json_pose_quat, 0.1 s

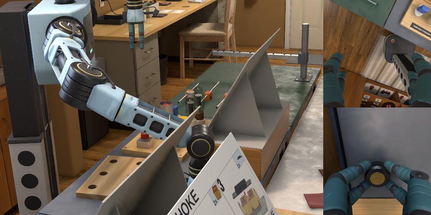R 434 -557 24, 0 0 -100, 41 91 0, 19, tips 19 -17 130, 19 19 130, -19 19 131, -19 -18 131. L 272 333 285, 0 0 -100, 0 -100 0, 112, tips 19 66 131, 19 -66 131, -19 -66 131, -19 66 131. Base. Camera 343 -1697 754, 0 94 -34, 100 -2 -5
{"right": {"position": [0.434, -0.557, 0.024], "rotation": [0.001, -0.212, -0.977, -0.001], "gripper": 0.019, "thumb": [0.019, -0.017, 0.130], "index": [0.019, 0.019, 0.130], "middle": [-0.019, 0.019, 0.131], "ring": [-0.019, -0.018, 0.131]}, "left": {"position": [0.272, 0.333, 0.285], "rotation": [0.001, -1.000, 0.000, 0.001], "gripper": 0.112, "thumb": [0.019, 0.066, 0.131], "index": [0.019, -0.066, 0.131], "middle": [-0.019, -0.066, 0.131], "ring": [-0.019, 0.066, 0.131]}, "base": [0.000, 0.000, 0.000]}

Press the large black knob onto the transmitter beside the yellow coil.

{"right": {"position": [0.430, -0.524, 0.049], "rotation": [0.001, -0.177, -0.984, -0.002], "gripper": 0.005, "thumb": [0.019, -0.006, 0.126], "index": [0.019, 0.002, 0.124], "middle": [-0.019, 0.000, 0.123], "ring": [-0.019, 0.000, 0.124]}, "left": {"rotation": [0.000, -1.000, 0.000, 0.001]}}
